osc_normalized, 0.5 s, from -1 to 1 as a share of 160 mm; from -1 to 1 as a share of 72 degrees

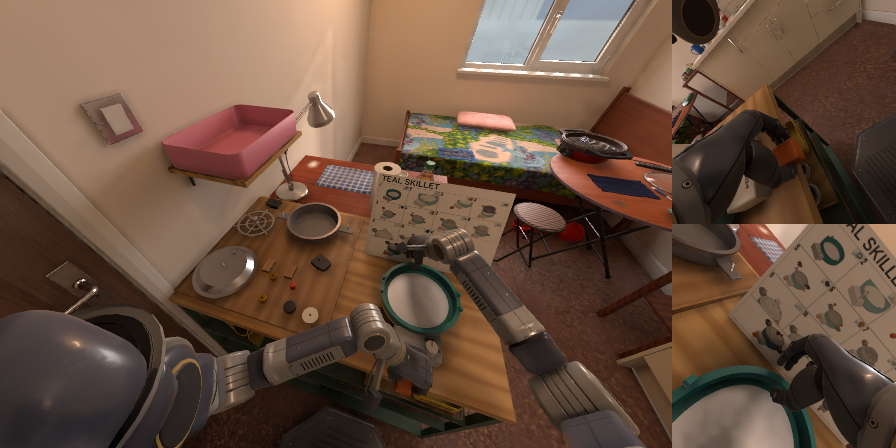R 612 -84 76, 0 0 -100, 96 28 0, 34, tips 15 23 124, 24 71 125, 6 72 125, -10 41 66, -21 39 60. L 281 -99 25, 0 0 -100, -1 100 0, 30, tips 14 -21 124, 25 -67 126, 7 -67 126, -10 -43 56, -22 -42 51. Base. Camera 112 24 675, 69 21 -69, 30 -96 0

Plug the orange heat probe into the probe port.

[-0.009, -0.005, -0.142, 0.000, 0.000, 0.000, 0.29, 0.000, 0.000, 0.000, 0.000, 0.000, 0.000, 0.000, 0.000, 0.000, 0.000, 0.000, 0.000, 0.000, 0.000, 0.000, 0.133, -0.001, 0.004, 0.001, 0.001, -0.003, 0.68, 0.000, 0.000, 0.000, 0.000, 0.000, 0.000, 0.000, 0.000, 0.000, 0.000, 0.000, 0.000, 0.000, 0.000, 0.000, 0.000, 0.000, 0.000]
